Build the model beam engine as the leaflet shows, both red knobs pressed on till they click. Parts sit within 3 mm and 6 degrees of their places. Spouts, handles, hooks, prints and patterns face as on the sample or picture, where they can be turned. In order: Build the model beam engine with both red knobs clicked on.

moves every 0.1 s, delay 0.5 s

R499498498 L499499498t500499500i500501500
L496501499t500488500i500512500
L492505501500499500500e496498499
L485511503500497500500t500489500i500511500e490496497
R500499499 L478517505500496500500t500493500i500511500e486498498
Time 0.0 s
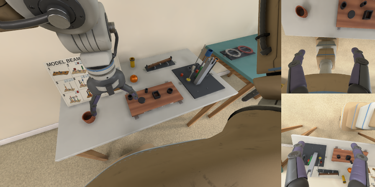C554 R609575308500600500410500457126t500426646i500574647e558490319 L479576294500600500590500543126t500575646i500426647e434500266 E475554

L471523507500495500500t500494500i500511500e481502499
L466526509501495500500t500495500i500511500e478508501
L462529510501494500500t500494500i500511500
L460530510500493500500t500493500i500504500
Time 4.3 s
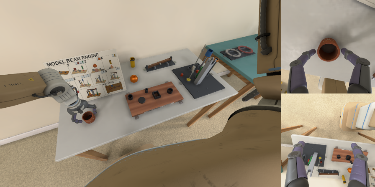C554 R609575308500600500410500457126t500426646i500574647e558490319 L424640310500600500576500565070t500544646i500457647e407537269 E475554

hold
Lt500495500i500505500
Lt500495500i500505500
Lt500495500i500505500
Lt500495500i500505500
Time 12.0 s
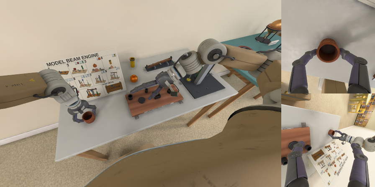C554 R502598318425562477445422470126t500426646i500574647e609554316 L424641311500600500576500565054t500536646i500465647e407538268 E475554

R513503496504496486500e485477510
R515501500504497486500e484476510
R517501503505498487500e487476508
R518500505506499487500e487474504
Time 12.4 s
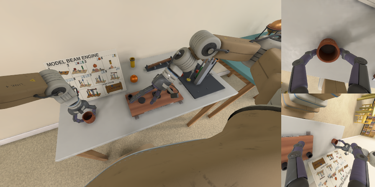C554 R504600311439573469437432463126t500426646i500574647e601547323 L424641311500600500576500565054t500536646i500465647e408538269 E475554

R518499506506500487500e489476505
R519498508506500487500e488477503
R518496510506501489500e491479501
R519496511507502490500e492480499
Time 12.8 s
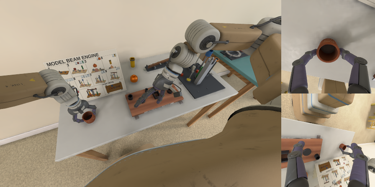C554 R510602311457586472427449455126t500426646i500574647e595537327 L424641311500600500576500565054t500536646i500465647e408538268 E475554

R519495510507502490500e492480499
R517494509506502491500e492481498
R516494509505503491500e492482498
R515494509505503492500e493485498 L499498498
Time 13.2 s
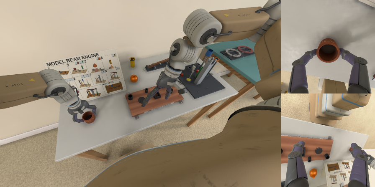C554 R519602315474594480419467451126t500426646i500574647e591527329 L424641311500600500576500565054t500536646i500465647e408538268 E475554

R514493508505502493500e495487498
R512494506504502494500e496491499
R510494505504502495500e496492499
R509495505503502496500e497491498
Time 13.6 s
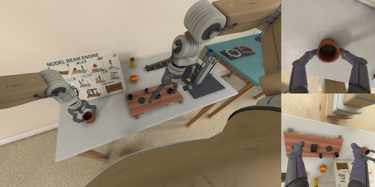C554 R528600320487599490414483452126t500426646i500574647e589518328 L424641311500600500576500565054t500536646i500465647e408538269 E475554

R506495503503502497500
R504496502
R502497500501500499500
hold
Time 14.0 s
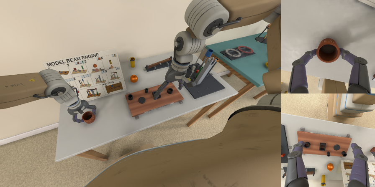C554 R534598324496600496411495455126t500426646i500574647e588512327 L424641310500600500576500565054t500536646i500465647e407538268 E475554

hold
hold
hold
hold
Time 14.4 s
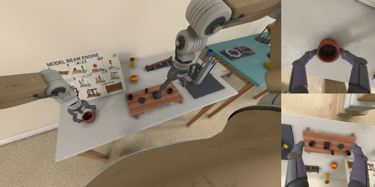C554 R537597326499600500410499457126t500426646i500574647e587510326 L424641310500600500576500565054t500536646i500465647e408538269 E475554

R499497497
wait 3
L500494498
L500489498
L499483499
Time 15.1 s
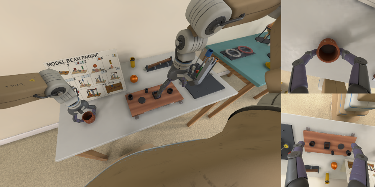C554 R537597326500600500410500456126t500426646i500574647e587509326 L424641310500600500576500565054t500536646i500465647e407538268 E475554

L499477499
L500471498
L500467498
L499468498
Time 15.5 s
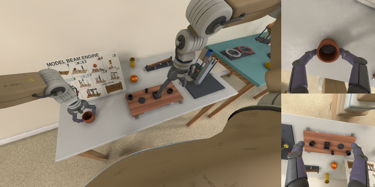C554 R537597326500600500410500456126t500426646i500574647e587509326 L424640310500600500576500565054t500536646i500465647e407537268 E475554

L500472499
L500480498499500500500
L500486499
L500492498
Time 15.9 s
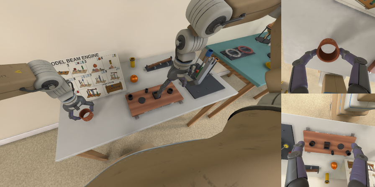C554 R537597326500600500410500456126t500426646i500574647e587509326 L424630310500600501576500565053t500536646i500465647e405531267 E475554

hold
hold
hold
B501498498
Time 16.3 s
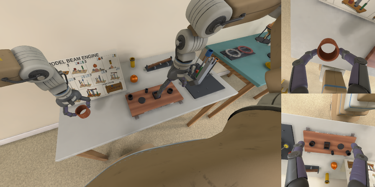C554 R537597326500600500410500456126t500426646i500574647e587509326 L424619310500600500576500565053t500536646i500465647e404523266 E475554

B504491492
B509481485
B513471477
B517462469
B520454462
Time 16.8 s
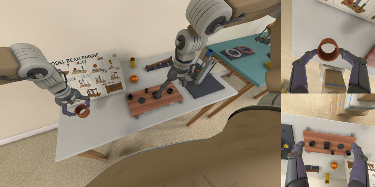C554 R537597326500600500410500456126t500426646i500574647e587509326 L424618310500600500576500565053t500536646i500465647e404522266 E475554

L501498499 B523447457
B524442453
B525441451
B526439450
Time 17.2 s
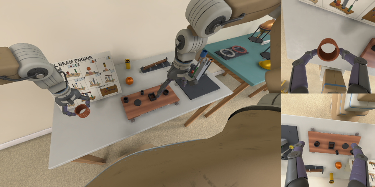C554 R537596327500600500410500456126t500426646i500574647e588509327 L424619311501600500576500565053t500536646i500465647e406522267 E475554

B525440452
B524442453
B523447457
B521452461
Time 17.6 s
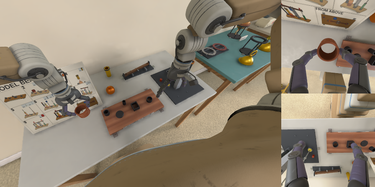C554 R537597326500600500410500456126t500426646i500574647e588509326 L424619310500600500576500565053t500536646i500465647e405522266 E475554

B518460467
B514468474
B510477481
B505488490
